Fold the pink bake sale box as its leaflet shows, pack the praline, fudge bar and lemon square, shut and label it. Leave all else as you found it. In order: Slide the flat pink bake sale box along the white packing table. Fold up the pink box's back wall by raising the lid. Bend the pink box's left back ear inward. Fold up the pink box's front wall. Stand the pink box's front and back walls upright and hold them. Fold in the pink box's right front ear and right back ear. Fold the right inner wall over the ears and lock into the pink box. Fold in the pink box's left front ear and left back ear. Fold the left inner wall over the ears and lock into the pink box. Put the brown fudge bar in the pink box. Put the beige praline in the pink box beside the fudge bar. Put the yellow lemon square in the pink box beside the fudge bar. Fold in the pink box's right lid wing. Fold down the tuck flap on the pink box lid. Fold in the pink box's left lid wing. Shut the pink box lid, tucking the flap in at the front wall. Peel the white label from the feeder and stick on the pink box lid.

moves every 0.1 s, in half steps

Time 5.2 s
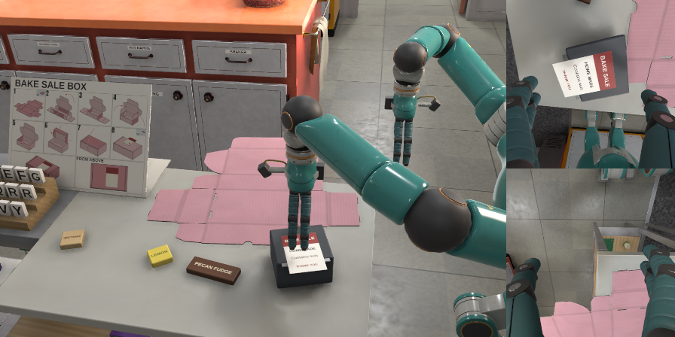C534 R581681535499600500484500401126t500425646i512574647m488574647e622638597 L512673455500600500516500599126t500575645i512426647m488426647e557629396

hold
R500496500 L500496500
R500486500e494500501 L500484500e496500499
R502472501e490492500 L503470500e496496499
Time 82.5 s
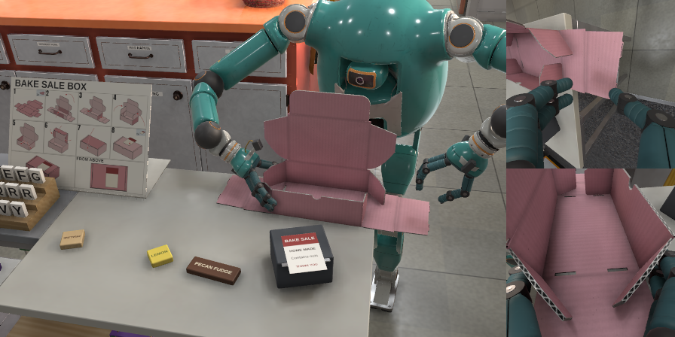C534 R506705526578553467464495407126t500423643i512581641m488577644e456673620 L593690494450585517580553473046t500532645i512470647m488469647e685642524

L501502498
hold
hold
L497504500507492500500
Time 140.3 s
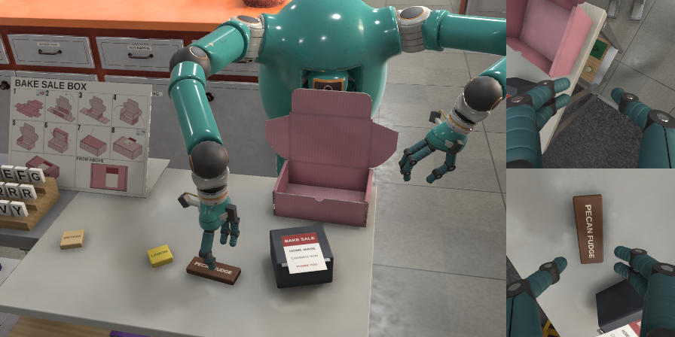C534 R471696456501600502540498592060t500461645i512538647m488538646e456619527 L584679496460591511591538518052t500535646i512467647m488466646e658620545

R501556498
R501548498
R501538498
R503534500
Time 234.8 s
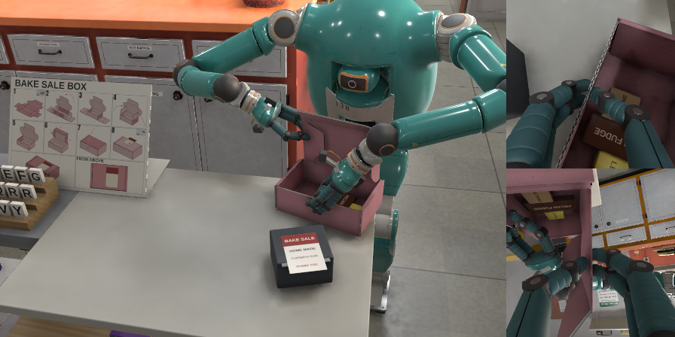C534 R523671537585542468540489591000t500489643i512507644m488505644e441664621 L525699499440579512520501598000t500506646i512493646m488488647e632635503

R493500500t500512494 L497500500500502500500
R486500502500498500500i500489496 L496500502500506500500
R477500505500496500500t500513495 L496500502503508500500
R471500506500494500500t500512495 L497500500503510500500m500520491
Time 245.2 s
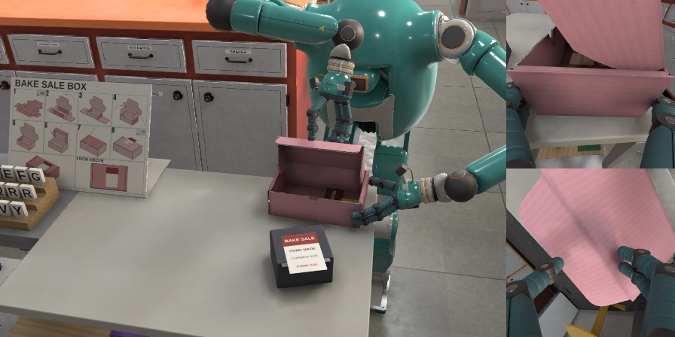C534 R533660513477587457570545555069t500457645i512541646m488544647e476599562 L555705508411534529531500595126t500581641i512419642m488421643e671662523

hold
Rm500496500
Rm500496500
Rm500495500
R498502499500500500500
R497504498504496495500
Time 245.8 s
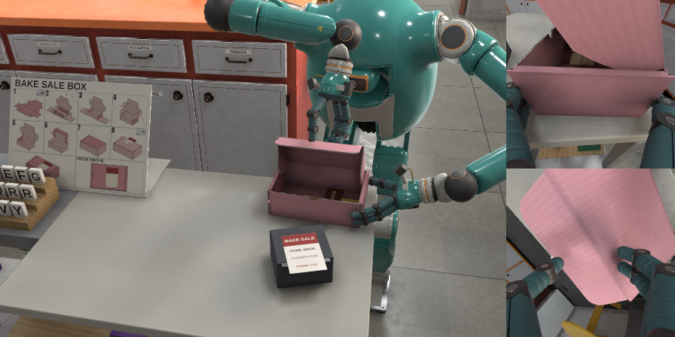C534 R533660513478587457569545557068t500457645i512541646m488543647e475599563 L555705508411534529531500595126t500581641i512419642m488421643e671662523

R495508496510494490500
R492514494518490481500m500496499
R490518493527486473500
R489524492532486469500 Lt500487505m500514505
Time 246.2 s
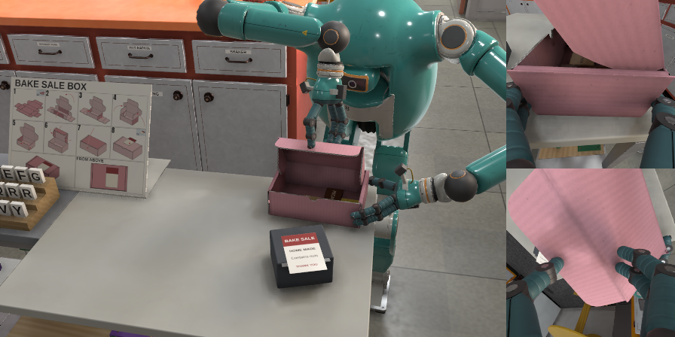C534 R532663512493594468569528567067t500457645i512541646m488539646e468604566 L555705508411534529531500595126t500581641i512419642m488421643e671662523

R492528494533488467500m500499500
R497532498531498468500m500501500e479538505 L500500500
R502534501529510469500m500502500
R506536505527522473500t500501501m500503500
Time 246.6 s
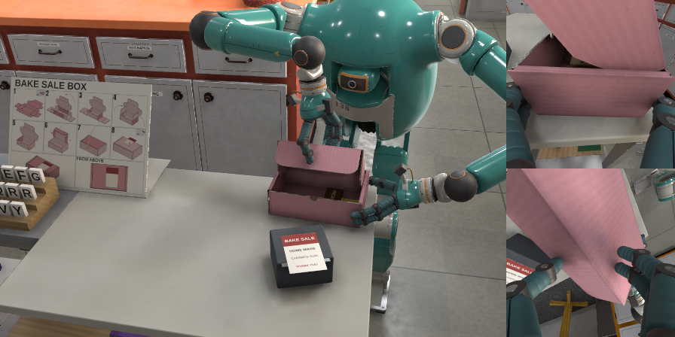C534 R531669512516598490571495570067t500456645i512541646m488539646e464612567 L555705508411534529531500595126t500582641i512419642m488421643e671662523

R510538503524530478500
R510538500521536481500
R508538499517536483500
R506538495512530487500t500504500 Li500510504m500512504
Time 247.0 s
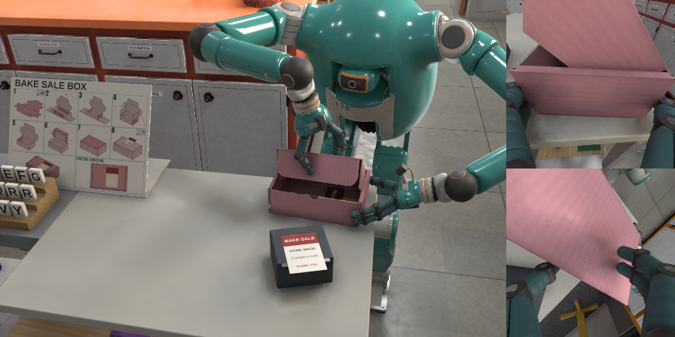C534 R533676512530596499583475549070t500454646i512541646m488541646e463620566 L555705508411534529531500595126t500583640i512420643m488422643e671662523

R503536492510524490500
R501534488506516495500t500505500
R501530486503508500500t500504500i500498500m500497500 Li500508503m500509504
R499522487t500507499i500495500m500493500e509504491
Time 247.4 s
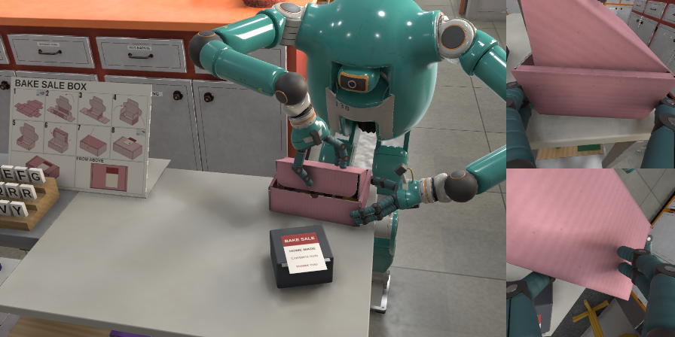C534 R533682509534594500587469538072t500454646i512541646m488544646e463624566 L555705508411534530532500595126t500584640i512421643m488423644e671662523

R501516491500502503500
R501510496t500506500 Lt500483507i500507503m500510504
R501506498
hold
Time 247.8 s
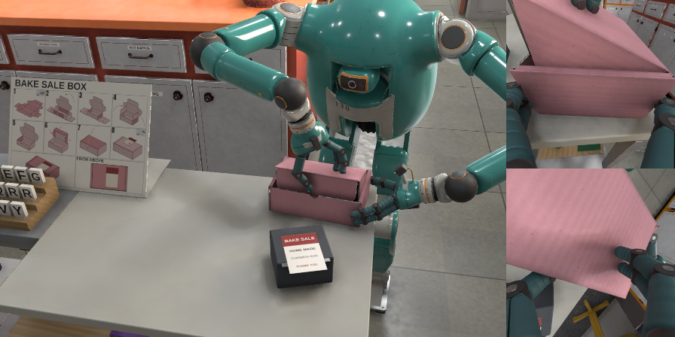C534 R532684508534594500587468538069t500454646i512538646m488543646e463625565 L555705508411534530532500595126t500583640i512421643m488422644e671663523

Rt500504500i500500501m500495501
R503502500499502504500
R501502496499498509500t500503499i500502500m500497500
R498504489495494514500t500501500i500504500m500499500
R497506480492492519500i500506500m500501500
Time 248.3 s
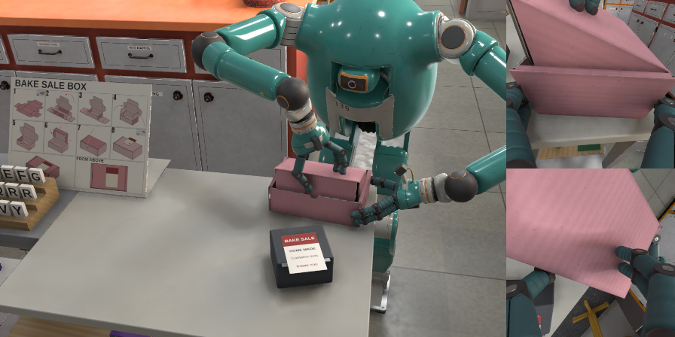C534 R532684506531595499587472541071t500454645i512540647m488544646e464624564 L555705508411534530532500595126t500583640i512421642m488422644e671663523

R496508475490490520500t500501500
R494514474494494515500 Lm500513505
R494522478497500510500
R496528485500508507500
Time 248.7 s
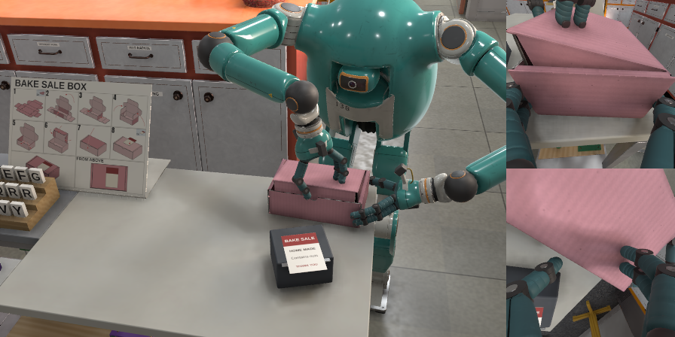C534 R531687501521598496587483546074t500455646i512546647m488545646e469624561 L555705508411534529531500595126t500582641i512420642m488421643e671662523

R500530490500514503500
R500528493500514503500
R500532493499510504500i500496501
Ri500495501m500497501
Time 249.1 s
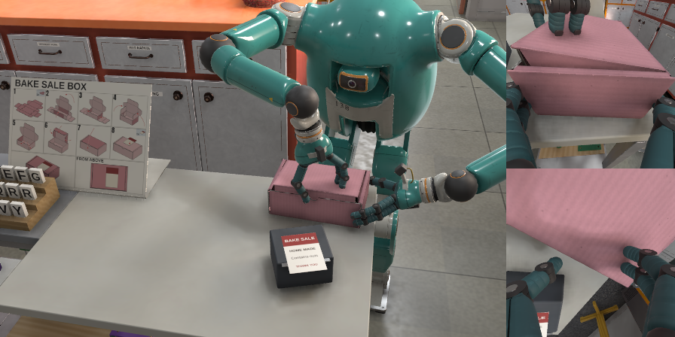C534 R531689500521598496590482540076t500455645i512548645m488547645e470625560 L555705508411534529531500595126t500581641i512419642m488420643e671662523

Ri500494502
Ri500493502m500496502
Ri500492502
Rm500495502
R501526496i500491502
R500520497497504508500i500490502m500494502
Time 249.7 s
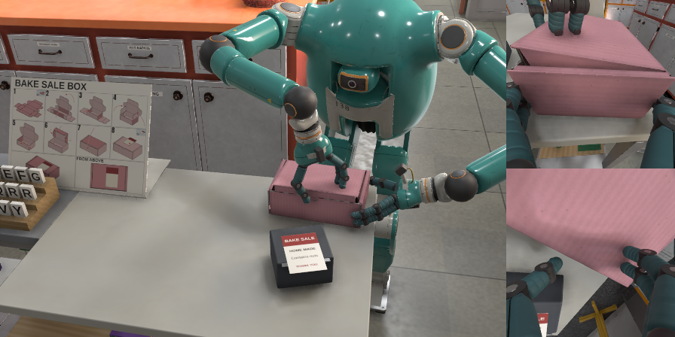C534 R531689500523597496590481540075t500455645i512548646m488546646e469625560 L555705508411534529531500595126t500581641i512419642m488420643e671663523

R500512500497502508500i500490502m500494502
R499502502497498508500i500490502m500494502
R499494504i500490501e502482501
R498488506
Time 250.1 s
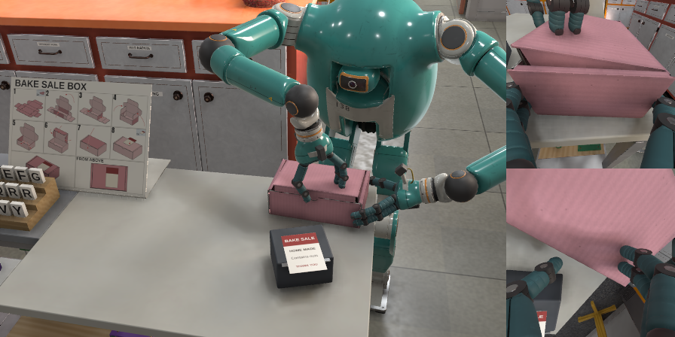C534 R531688501521598496589482541071t500455645i512543648m488543648e469624560 L555705508411534529531500595126t500581641i512419642m488420643e671662523

R500486507498502503500i500493500m500498500
R503490507i500502499m500502499 Lt500486506i500510505m500515505
R502494504500502500500i500506499m500503498
Rm500503499
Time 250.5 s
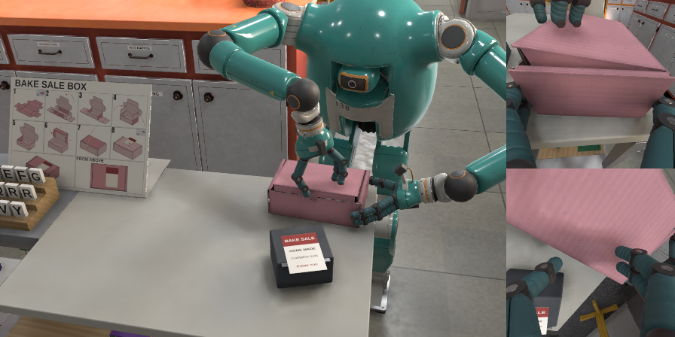C534 R531686502520598495590483541068t500455645i512539647m488542648e469622561 L555705508411534529531500595126t500582641i512419642m488421643e671662523

Ri500504499
Ri500502500
R500500500500498500500m500501500
R506500499500492500500i500501500
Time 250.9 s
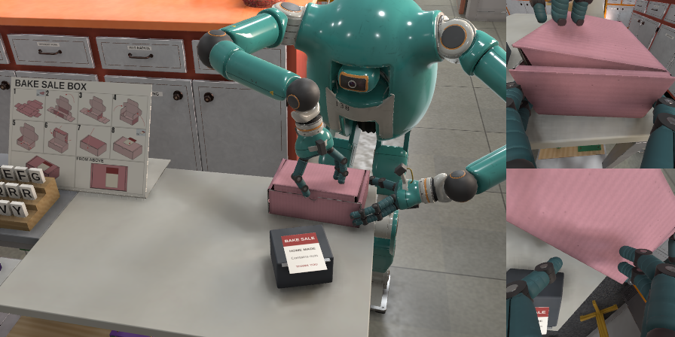C534 R531686502520598495590483541072t500455645i512544647m488544647e469622561 L555705508411534529531500595126t500582641i512419642m488422643e671662523

R512500497503484500500
R523498495507470500500
R531496491510458500500
R537496490510452497500
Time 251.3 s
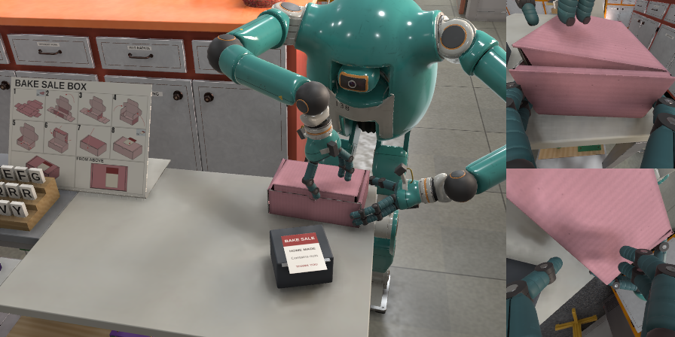C534 R536685501520598506577480561073t500455645i512544647m488544647e475624557 L555705508411534529531500595126t500582641i512419642m488422643e671662523

R539500491508450496500
R540504492505450494500e554508473
R537506492503454492500
R528506495502464494500 Li500509504
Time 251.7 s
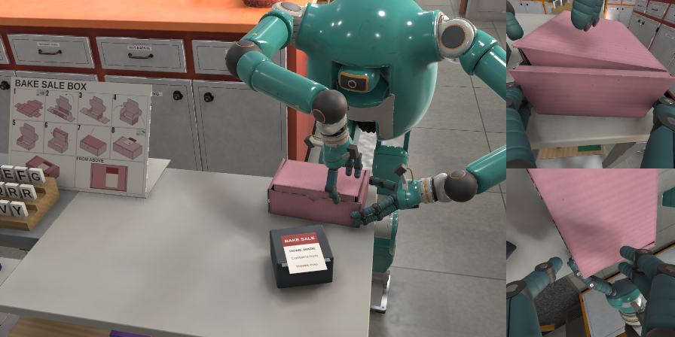C534 R544686500521596517550475583073t500455645i512544647m488544647e486626551 L555705508411534529531500595126t500582641i512419642m488422643e671662523

R520506497501476496500
hold
R503500500498498499500
R500500500
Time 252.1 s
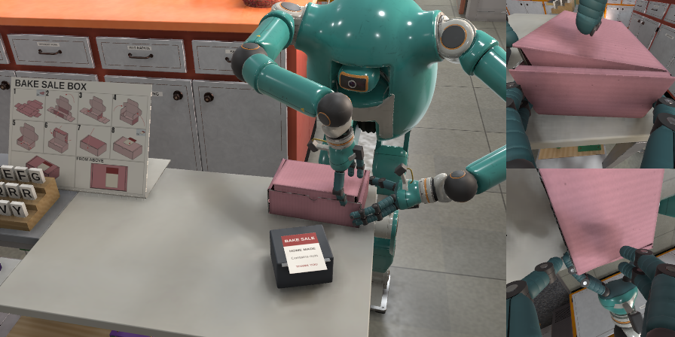C534 R546686499521596518544474586073t500455645i512544647m488544647e489627550 L555705508411534529531500595126t500582641i512419642m488422643e671662523

hold
hold
R500502503
R503504507
R503504510
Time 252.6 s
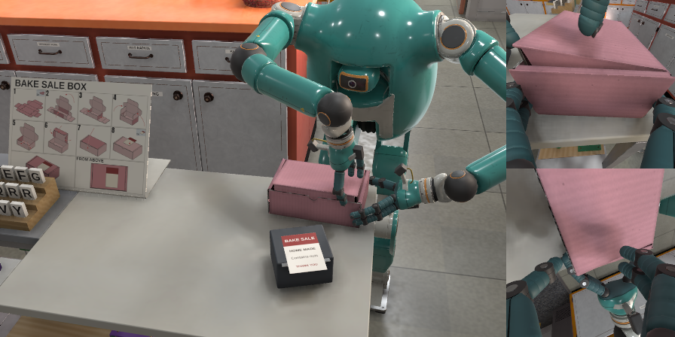C534 R546687500521596518544474586073t500455645i512544647m488544647e489627550 L555705508411534529531500595126t500582641i512419642m488422643e671662523

R503504510
R503502510
R503500510
R503500510
